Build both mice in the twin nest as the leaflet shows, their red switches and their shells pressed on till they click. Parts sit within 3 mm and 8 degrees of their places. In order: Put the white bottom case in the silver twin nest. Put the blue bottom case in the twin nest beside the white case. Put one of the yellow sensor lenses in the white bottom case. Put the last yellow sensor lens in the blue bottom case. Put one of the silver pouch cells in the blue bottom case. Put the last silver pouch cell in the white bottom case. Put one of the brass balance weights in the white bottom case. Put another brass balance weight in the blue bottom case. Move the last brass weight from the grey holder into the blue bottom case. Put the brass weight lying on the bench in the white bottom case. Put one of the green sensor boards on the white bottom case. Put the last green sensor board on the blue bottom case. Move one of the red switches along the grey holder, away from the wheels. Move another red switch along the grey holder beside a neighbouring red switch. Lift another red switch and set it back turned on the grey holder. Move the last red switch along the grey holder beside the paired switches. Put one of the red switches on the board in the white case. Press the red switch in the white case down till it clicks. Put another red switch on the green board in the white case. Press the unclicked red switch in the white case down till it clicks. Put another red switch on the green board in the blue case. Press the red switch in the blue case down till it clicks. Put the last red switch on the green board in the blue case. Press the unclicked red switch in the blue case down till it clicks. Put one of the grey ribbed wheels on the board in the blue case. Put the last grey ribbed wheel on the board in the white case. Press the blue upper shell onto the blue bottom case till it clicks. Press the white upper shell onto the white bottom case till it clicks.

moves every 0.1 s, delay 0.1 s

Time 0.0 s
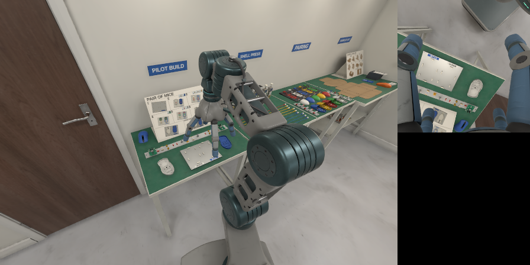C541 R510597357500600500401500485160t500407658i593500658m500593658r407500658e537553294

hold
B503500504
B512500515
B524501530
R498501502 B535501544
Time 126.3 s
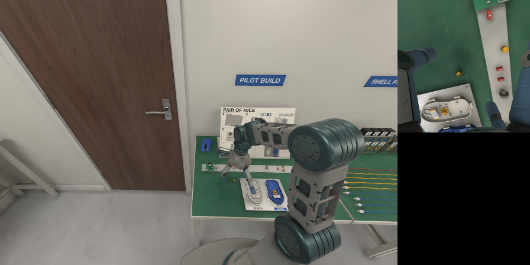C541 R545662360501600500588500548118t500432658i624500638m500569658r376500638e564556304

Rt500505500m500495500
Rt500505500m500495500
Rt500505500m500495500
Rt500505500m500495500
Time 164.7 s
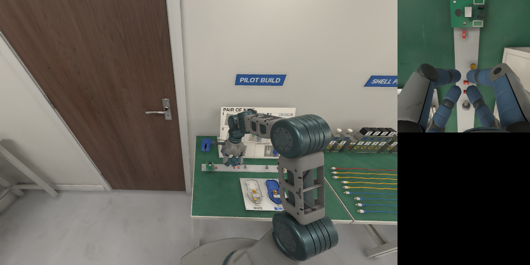C541 R541661378500600499573500569019t500480657i520500656m500519656r481500656e560562317

R496505508
hold
hold
hold
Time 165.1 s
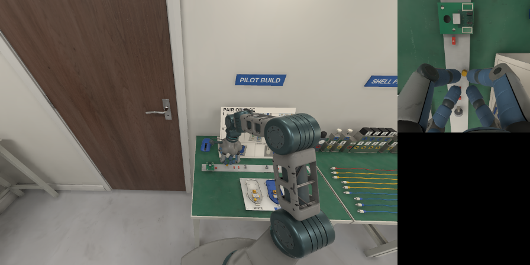C541 R539663381500600500573500569019t500480657i520500656m500519656r481500656e558564321

R500510500t500501500
R500519500
R500520500
R500514500
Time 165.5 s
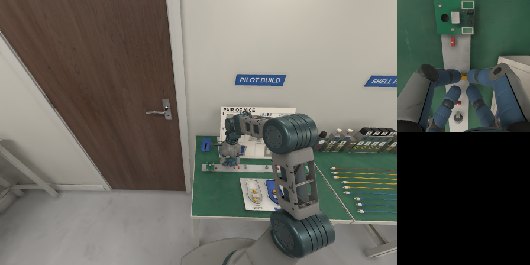C541 R539668381500600500573500569019t500481657i520500656m500519656r481500656e557565322

R500508500r501500500
hold
hold
Rt500501500i498500501m500499501r501500501
Ri499500500m500499500r501500500
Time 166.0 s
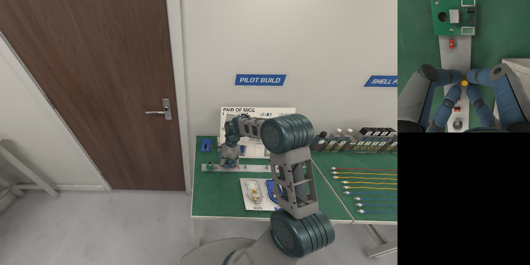C541 R539671381500600500572500569018t500482657i519500657m500519657r482500657e557566324

hold
Ri499500500m500499500r501500500
Ri499500500m500499500r501500500
R500501500t500501500
R500502500
hold
Rt500499501i500500501m500500501r499500501
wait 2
Rt500505500i495500500m500495500r505500500
hold
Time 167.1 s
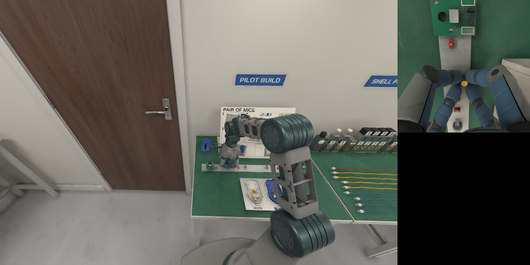C541 R539672381500600500573500569015t500483658i518500658m500517658r482500657e557566324

Rt500505500i495500500m500495500r505500500
Rt500500499i499500500m500499500r505500500
Rt500502498i497500498m500497498r503500498
Rt500502499r502500498
hold
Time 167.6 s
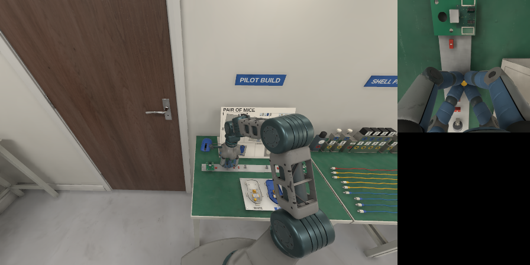C541 R539672381500600500573500569009t500487657i514500658m500514658r487500658e557566324

Ri497500499
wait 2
R502490497
R505480492
R512478480
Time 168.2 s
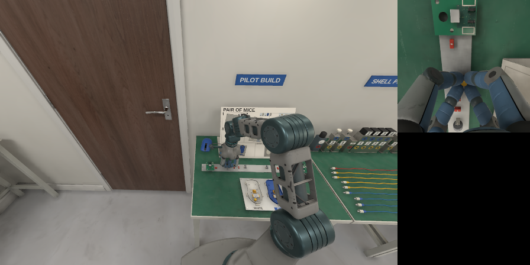C541 R540670381500600500573500569007t500487657i513500657m500513657r487500657e557565323

R518484468
R522491460t500504500i496500500m500497501r503500501
R516497472t500505500
Rt500505500i495500500m500496500r504500500
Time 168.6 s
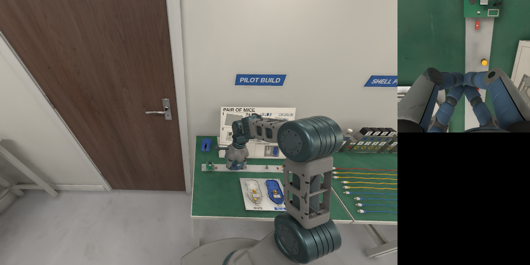C541 R546663369500600501572499569005t500488658i512500657m500512657r488500657e563559310

Rt500506499i494500499m500494499r506500499
R499500501t500504498i495500498m500495498r505500498
Rt500505498i495500498m500495498r505500498
R499499503i494500497m500494497r506500497
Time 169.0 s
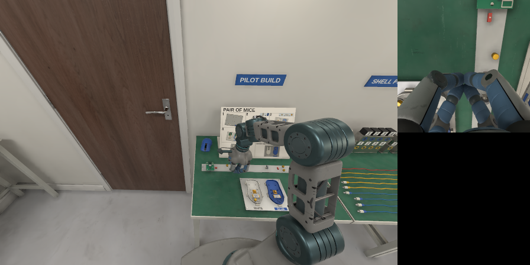C541 R548663366500600500572500569003t500490659i512500659m500511659r488500659e564558308

R494496510
R489494519i495500497m500495497
R483497528t500501498i499500498m500499498r501500498
R482501531t500495499i504500499m500505499r496500499
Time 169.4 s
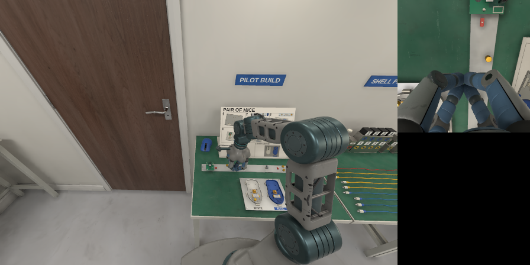C541 R546661370500600500572500569002t500490659i511500659m500511659r489500659e562559311

R486505525t500492498i507500499m500507499r493500499
R492506515t500493499
R496503507m500504500
R499501502
